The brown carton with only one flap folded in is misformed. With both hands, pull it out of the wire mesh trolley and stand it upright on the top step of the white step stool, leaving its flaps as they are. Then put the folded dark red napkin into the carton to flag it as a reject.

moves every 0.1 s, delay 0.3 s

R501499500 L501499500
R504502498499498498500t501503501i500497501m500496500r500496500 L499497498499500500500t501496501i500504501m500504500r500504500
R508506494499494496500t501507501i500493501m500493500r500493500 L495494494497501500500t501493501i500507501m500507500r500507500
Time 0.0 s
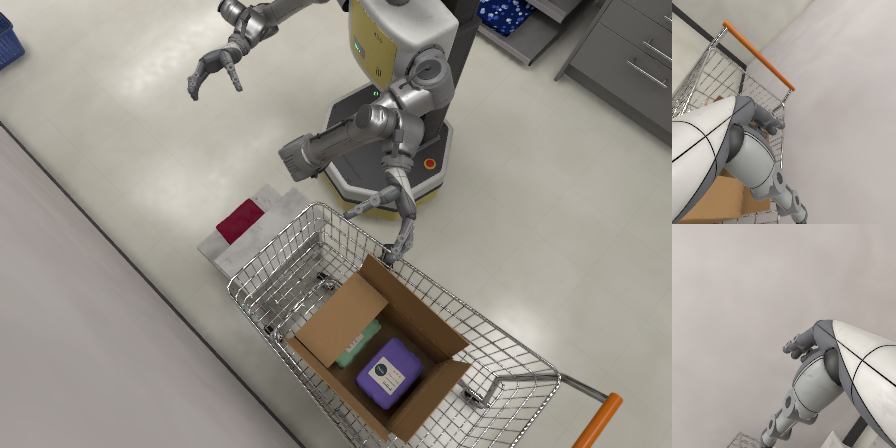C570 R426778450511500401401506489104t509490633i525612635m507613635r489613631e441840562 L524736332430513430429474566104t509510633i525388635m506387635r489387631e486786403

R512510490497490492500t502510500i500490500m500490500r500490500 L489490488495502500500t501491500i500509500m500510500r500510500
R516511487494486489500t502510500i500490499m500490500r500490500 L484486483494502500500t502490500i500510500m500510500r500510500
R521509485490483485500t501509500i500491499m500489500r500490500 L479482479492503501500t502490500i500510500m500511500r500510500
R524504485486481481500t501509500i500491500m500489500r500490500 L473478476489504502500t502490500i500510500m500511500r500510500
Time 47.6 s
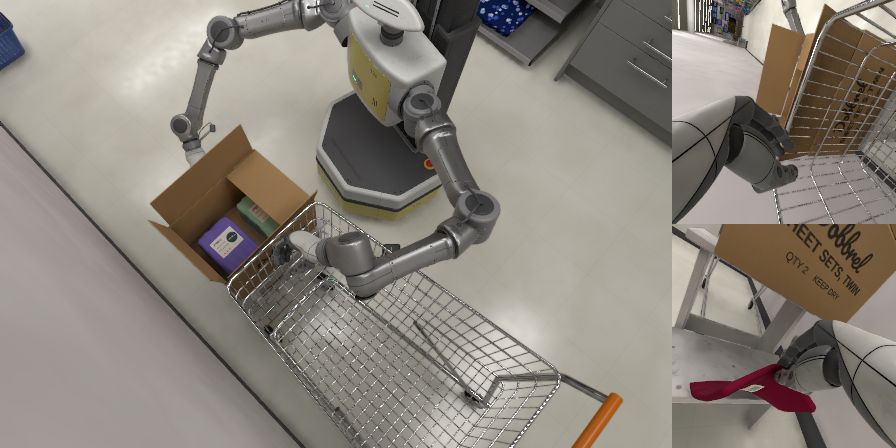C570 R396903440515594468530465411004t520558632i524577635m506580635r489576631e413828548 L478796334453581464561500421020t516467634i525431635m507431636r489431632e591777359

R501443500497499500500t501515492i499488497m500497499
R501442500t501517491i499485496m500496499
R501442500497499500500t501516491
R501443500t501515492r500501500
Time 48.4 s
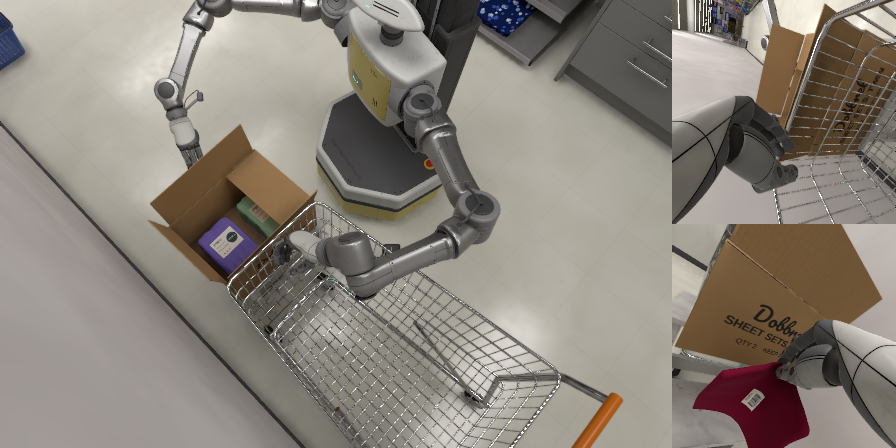C570 R396855439514592462532460414000t521564630i525579635m506576634r489574631e411799556 L478796334453581464561500421020t516467634i525431635m507431636r489431632e591777359

R501443499497499501500t501515491
R501443498497499500500t501515491r500501500
R502444498497499500500t501514492r500503500
R502444498497499501500t500514492
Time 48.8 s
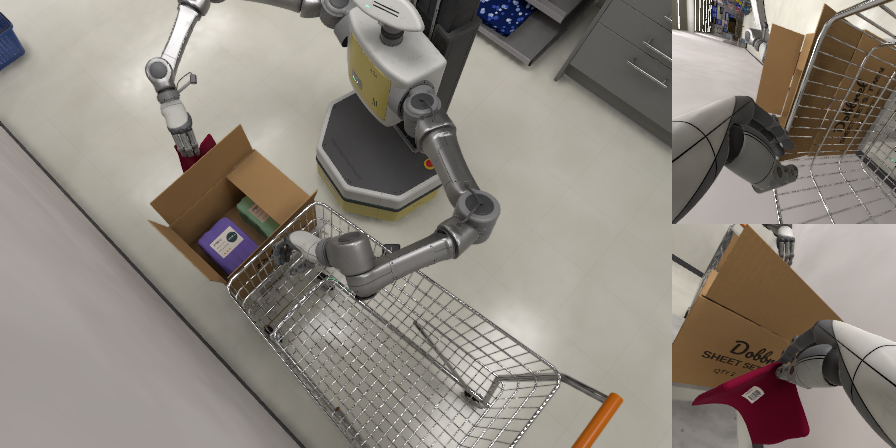C570 R397832438513590459533457416000t521564630i525579635m506576634r489573631e413787557 L478796334453581464561500421020t516467634i525431635m507431636r489431632e591777359

R502444498497500501500t500514492r500499500
R503443497497500501500t500514492r500497499
R503444495496499501500t500514492r500497499
R504444493495499501500t500514492r500499500
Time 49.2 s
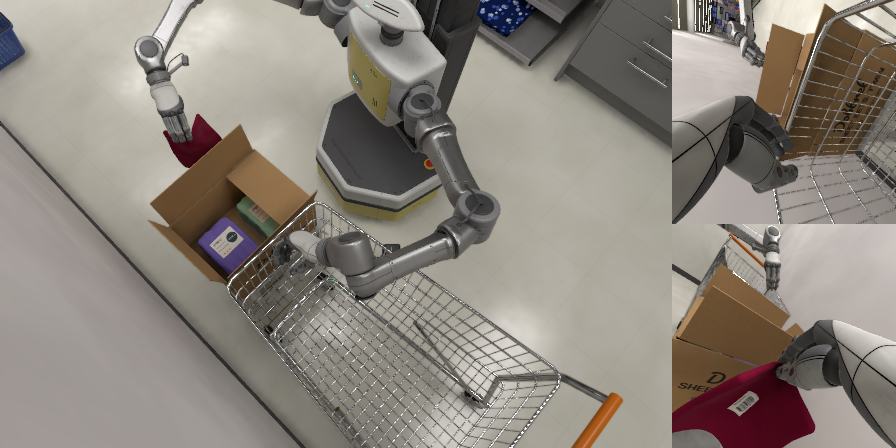C570 R397808437513589455535454418000t521564630i525579635m506576634r489575631e416777556 L478796334453581464561500421020t516467634i525431635m507431636r489431632e591777359

R506446489495499501500t500514492
R509448484494498502500t500514492r500501501
R514455475495499503500t500514492r500502500
R517462467496501503500t500514492e509480470
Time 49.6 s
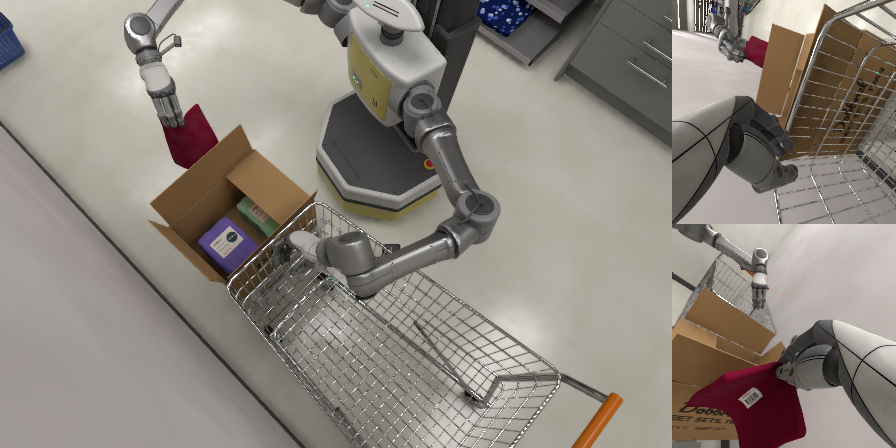C570 R398785434512586450536450422000t521564630i525579635m506576634r489572631e418768552 L478796334453581464561500421020t516467634i525431635m507431636r489431632e591777359

R521471459499503504500t500514492e512478465
R523478454502504504500t500514492r500497500
R524486451504506504500t500514492r500497500
R525492450506507505500t500514492r500499500
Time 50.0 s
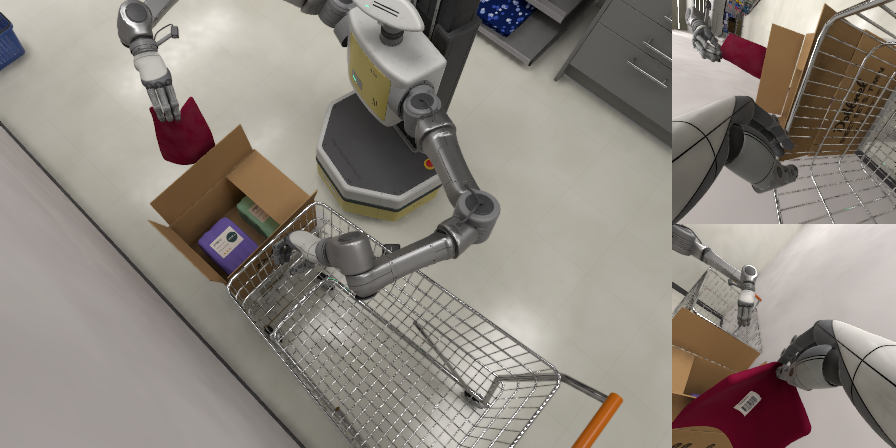C570 R404767422509583446539447425000t521564630i525579635m506576634r489574631e422760540 L478796334453581464561500421020t516467634i525431635m507431636r489431632e591777359

R525498449507508505500t500514492r500503501
R525501449508508505500t500514492
R525506449510509506500t500514492r500502500
R524511450511511507500t500514492
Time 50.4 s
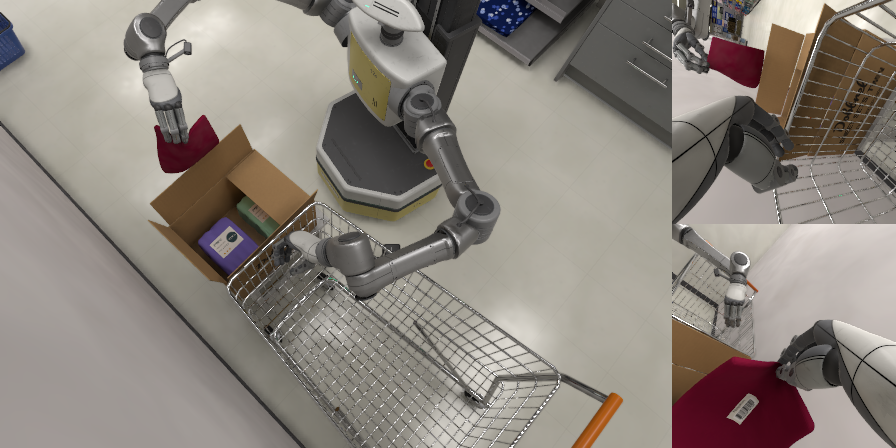C570 R414762401500588452536455418000t521564630i525579635m506576634r489572631e431751521 L478796334453581464561500421020t516467634i525431635m507431636r489431632e591777359

R522517456512512507500t500514492r500499499
R518522465513512507500t500514492r500497499
R512528477513512508500t500514492
R507534487513512508500t500514492
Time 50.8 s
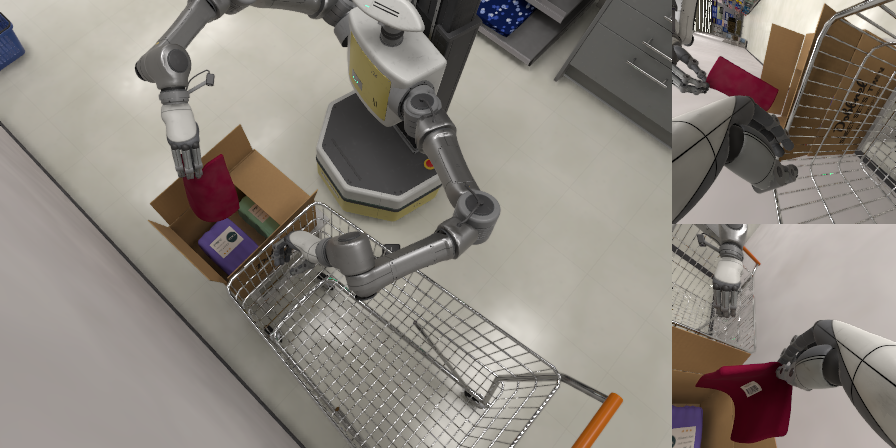C570 R424766380487593467527471408000t521564630i525579635m506576634r489574631e447748497 L479796333453581464561500421020t516467634i525431635m507431636r489431632e591777359

R503543495512512508500t500514492r500500501
R502551498511510507500t500514492r500501501
R502555500509508505500t500514492r500502501
R502556500506505503500t500514492r500503500
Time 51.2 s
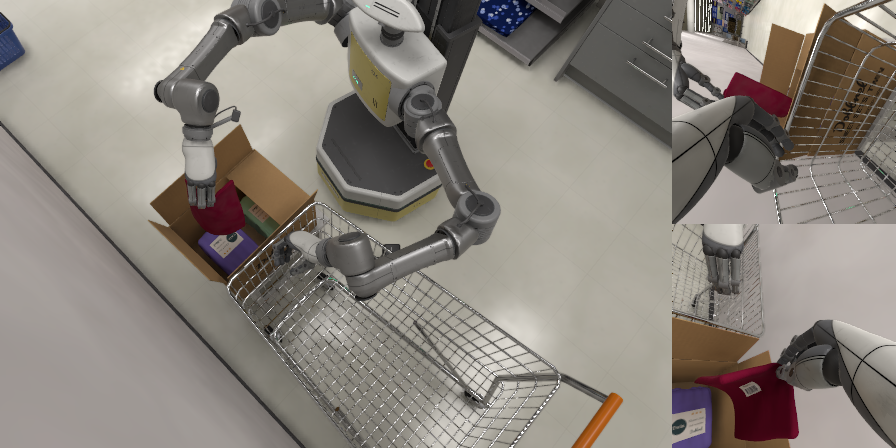C570 R428779372474596488512491401000t521564630i525579635m506576634r489572630e458750483 L478796333453581464561500421020t516467634i525431635m507431636r489431632e591777359

R501555501504503502500t500514492
R502556501502502501500t500514492r500500499
R502556501t500511494i499485497m500498500r500497499
R502554502t500512493
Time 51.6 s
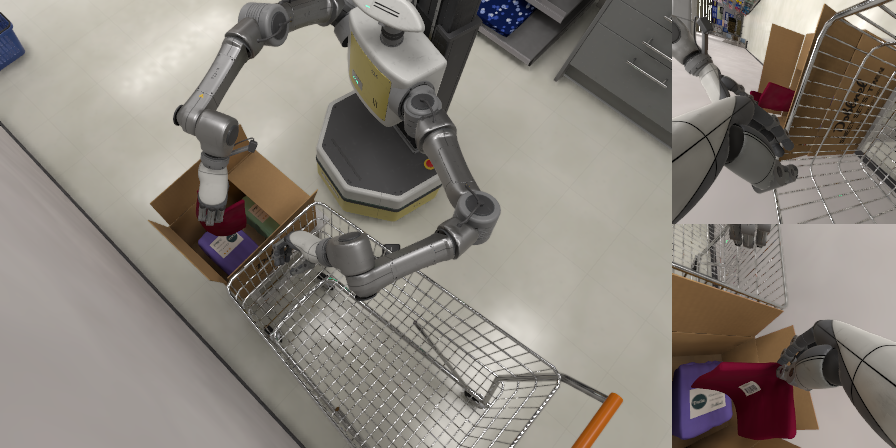C570 R428802372467594502503503400000t521564630i525579635m506576634r489574631e460753480 L479796333453581464561500421020t516467634i525431635m507431636r489431632e591777359

R501550502t500514493i498484496m500497499
R501546501t500507496i498487497m500499499
R501540501t499499500i499492498m500501500r500502501
R501535502t499499500
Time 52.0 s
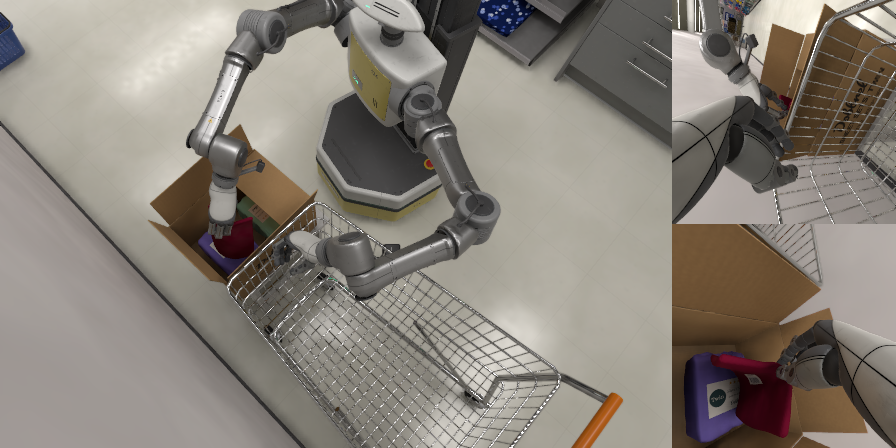C570 R429825372467594504501505400000t521564629i525579635m506577634r489572630e458758478 L478796334453581464561500421020t516467634i525431635m507431636r489431632e591777359

R501528502t499501500i500493499
R501523501t499503499
R501517501t500504498
R500513501t500505498
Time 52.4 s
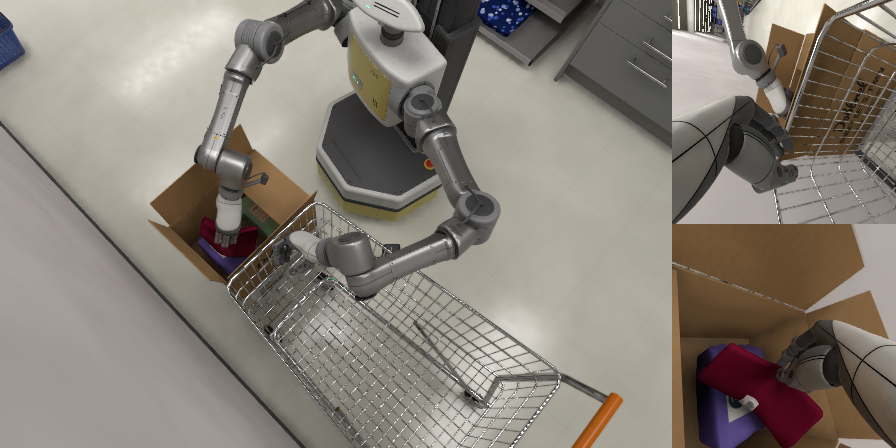C570 R429842372467594504501504400002t520560631i525578635m506578634r489574631e456764476 L478796334453581464561500421020t516467634i525431635m507431636r489431632e591777359

R500506501t500504498
Rt499504499
Rt499504498
Rt500504498
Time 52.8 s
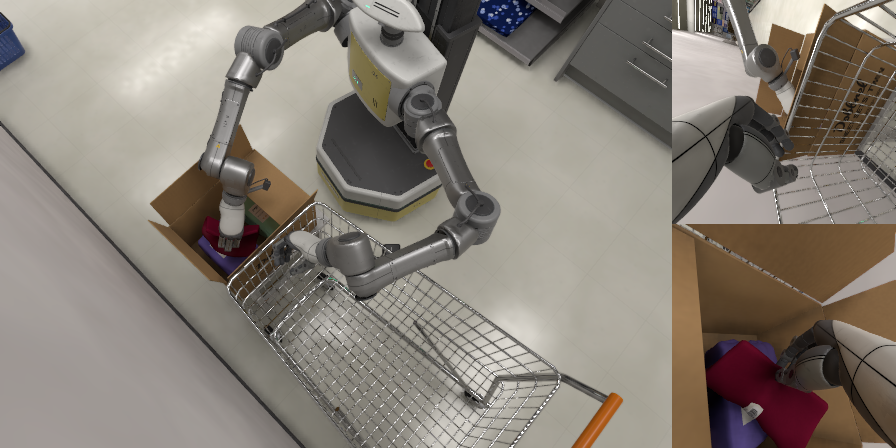C570 R429849372467594504501505400002t520559632i525577635m506578634r489574631e456767474 L478796334453581464561500421020t516467634i525431635m507431636r489431632e591777359

Rt500504498
Rt499504498
Rt499504499
Rt499504499
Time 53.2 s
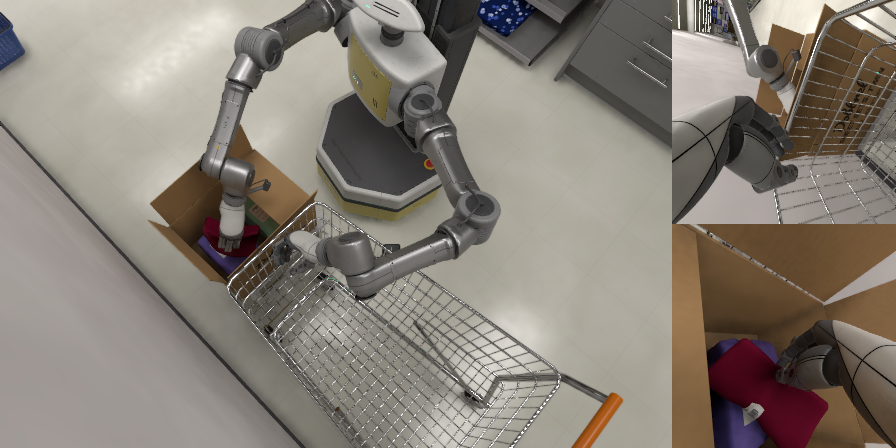C570 R429849372467594504501504400002t520559632i525577635m506578634r489574631e456767474 L478796334453581464561500421020t516467634i525431635m507431636r489431632e591777359

R500498502t500504498
Rt500505498
Rt500505498i499494499r500499500
R500499501t500504498
Rt500504498
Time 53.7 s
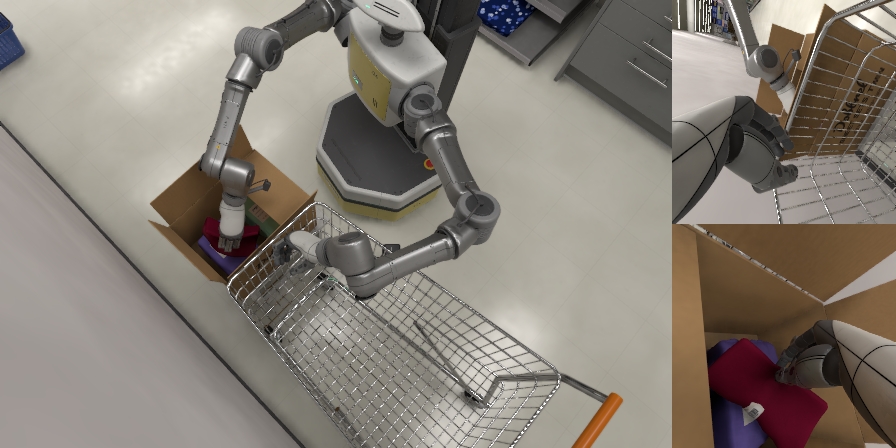C570 R429849372467594504501504400002t520559632i525577635m506578634r489574631e456767475 L478796333453581464561500421020t516467634i525431635m507431636r489431632e591777359

Rt500504498r500501500
Rt499503499 Lt499503500i500498500m500497499r499497500
Rt497490502i500499499m500503500r500505500 L501496501t499507500i500494500m500494499r499493500
Rt494469504i500506500m501508501r500511500 L501494501t498509500i500491500m500491500r500491500
Rt493461502i500511500m501510501r500514500 L502491500t498510500i500489500m500490500r500490500
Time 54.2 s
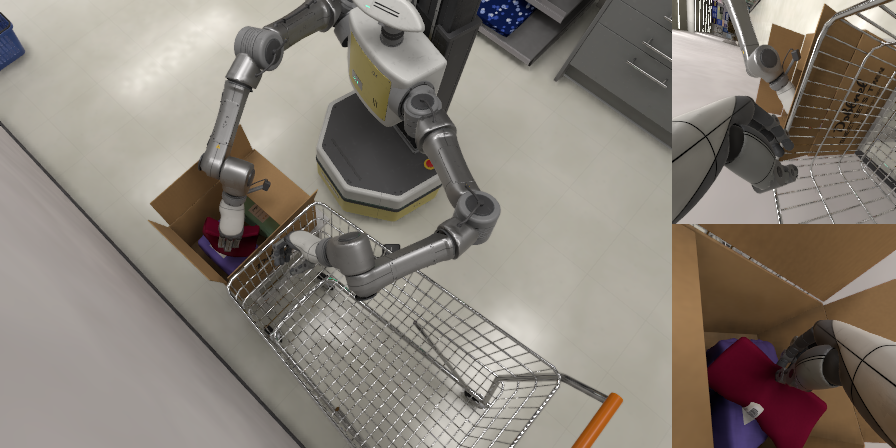C570 R429849372467594504501504400002t520559632i525577635m506578634r489574631e456767474 L478796334453581464561500421021t516468634i525431635m507431635r489430632e591777359

R500497501i500511501 L502489500t498511500i500489500m500489500r500490500
R500491501t497481498i500506500 L502488499t498511500i500490500m500490500r500490500
R500482501 L502488499
R500471501 L502488500
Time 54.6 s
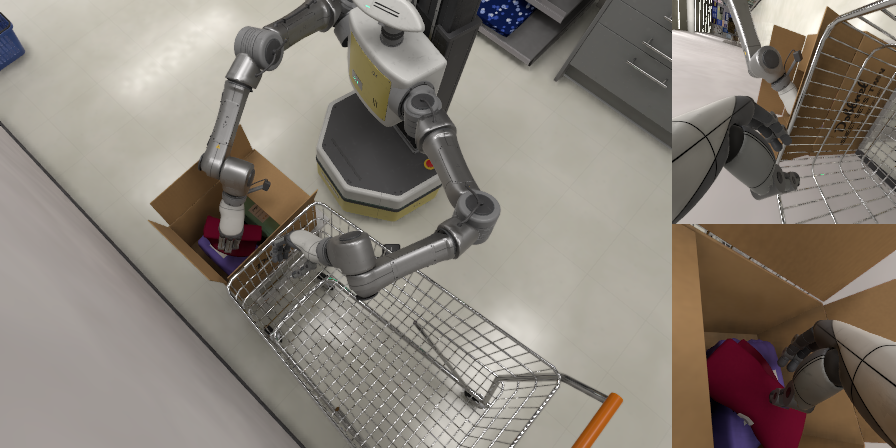C570 R429849372467594504501504400049t514522635i525587635m507588635r489588631e456767475 L479793333453581464561500421046t514480634i525418635m507418635r489418632e590776359

R500463502 L502487500
R500454503 L502487500
R500447504 L502488500
R499442505 L502489499
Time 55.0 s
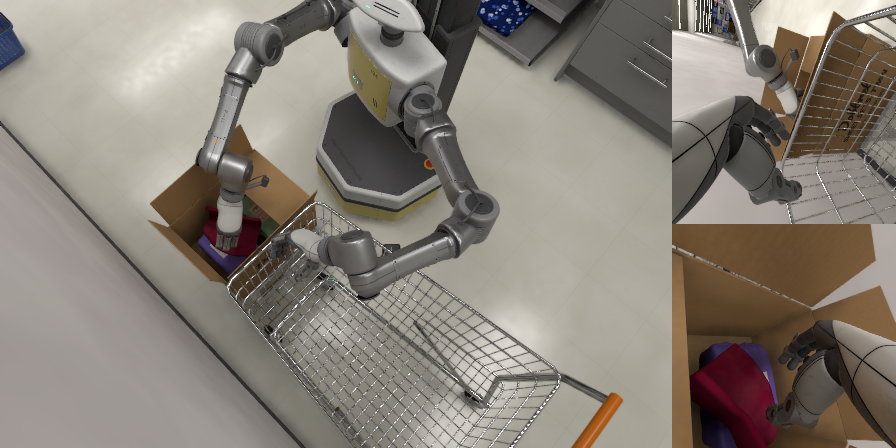C570 R429839372466594504501504400059t513514634i525589635m507588635r489589631e457762477 L480788332453581464561500421059t512487634i525412635m507412635r489411632e589775360

R499443506 L503488499
R498443508 L502488500
R498445510 L502488500
R497445512 L502489499
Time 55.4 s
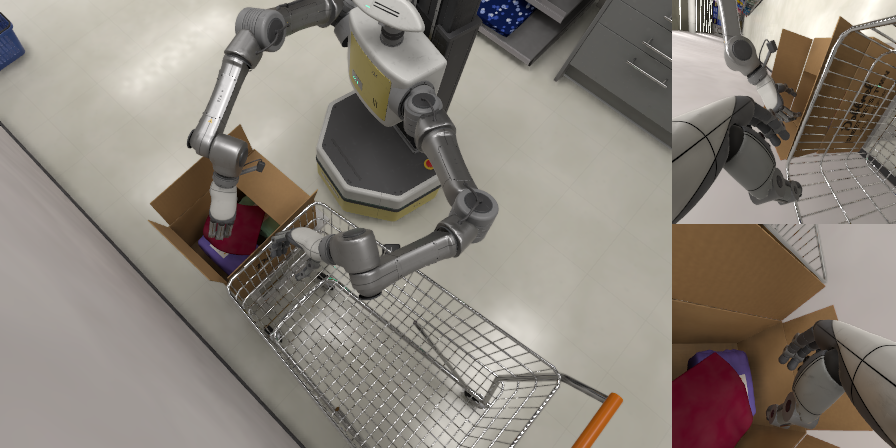C570 R428816373466594503501504400059t513513634i525589635m507588635r489589631e459753481 L481784332453581464561500421059t512487634i525412635m507412635r489411632e588774360

R496445515 L502488499
R495447519 L502488500
R494450522 L502488500
R494462522 L502490500
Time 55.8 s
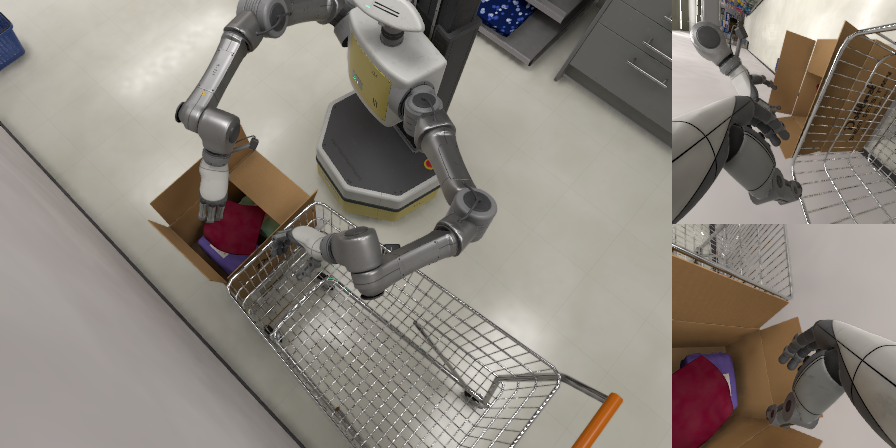C570 R427793378467594504501504400059t513513634i525589635m507588635r489589631e460746485 L481780331453581464561500421059t512487634i525412635m507412635r489411632e586773360

R495474518 L502493500
R497488511
hold
hold
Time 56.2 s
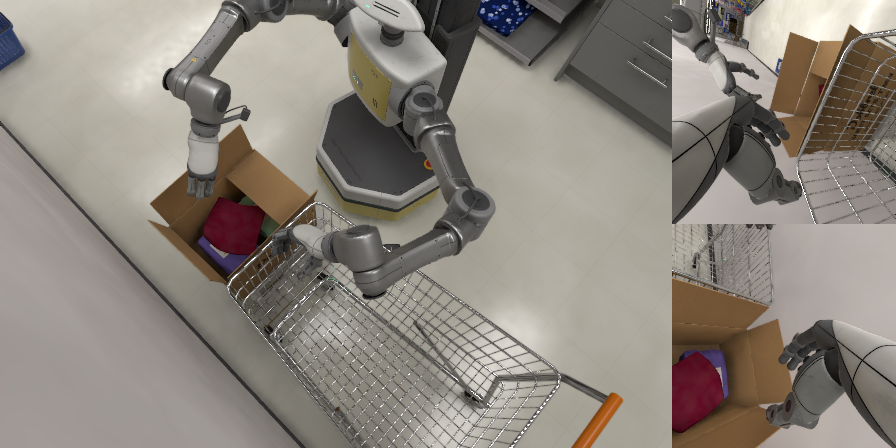C570 R424777386467594503501504400059t513513634i525589635m507588635r489589631e460740491 L482776330453581464561500421059t512487634i525412635m507412635r489411632e585772360

R501499501
hold
hold
hold
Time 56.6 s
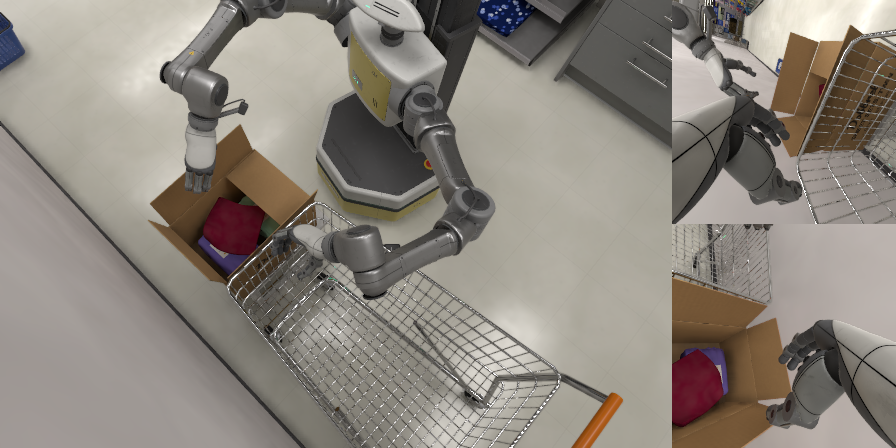C570 R424776386467594504501504400059t513513634i525589635m507588635r489589631e460740492 L482776330453581464561500421059t512487634i525412635m507412635r489411632e585772360

hold
hold
hold
hold
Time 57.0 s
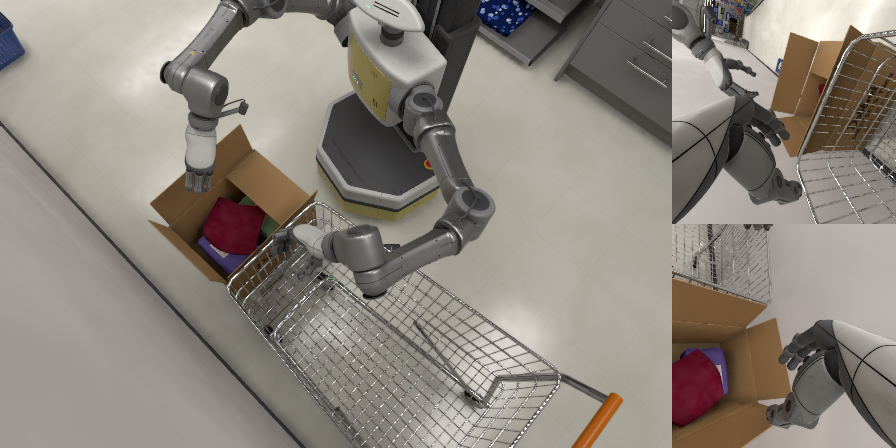C570 R424776386467594504501504400059t513513634i525589635m507588635r489589631e460740492 L482776330453581464561500421059t512487634i525412635m507412635r489411632e585772360

hold
hold
hold
hold
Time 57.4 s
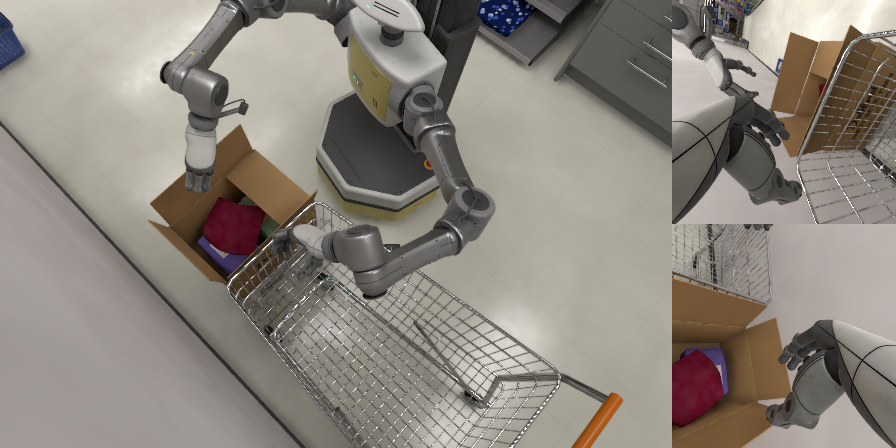C570 R424776386467594504501504400059t513513634i525589635m507588635r489589631e460740492 L482776330453581464561500421059t512487634i525412635m507412635r489411632e585772360

done
